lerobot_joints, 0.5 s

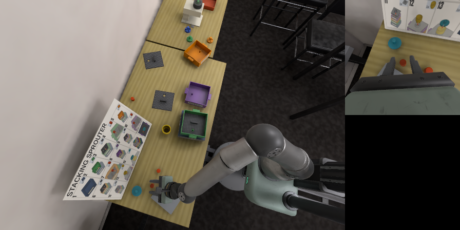R joints 4 46 43 107 66 -33 105, 629 284 45, 67 19 -72, 27 -96 0, 40. Torso joints 424. Base. Camera 596 154 906, 5 -29 -96, -96 -29 4
{"j1.pos": 3.5, "j2.pos": 45.9, "j3.pos": 43.0, "j4.pos": 106.8, "j5.pos": 66.0, "j6.pos": -32.8, "j7.pos": 105.4, "grip.pos": 36, "t1.pos": 424.4, "forward.pos": 0.0, "left.pos": 0.0, "turn_left.pos": 0.0}

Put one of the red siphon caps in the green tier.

{"j1.pos": 3.2, "j2.pos": 48.6, "j3.pos": 42.6, "j4.pos": 106.8, "j5.pos": 61.6, "j6.pos": -34.0, "j7.pos": 108.7, "grip.pos": 36, "t1.pos": 424.4, "forward.pos": 0.0, "left.pos": 0.0, "turn_left.pos": 0.0}
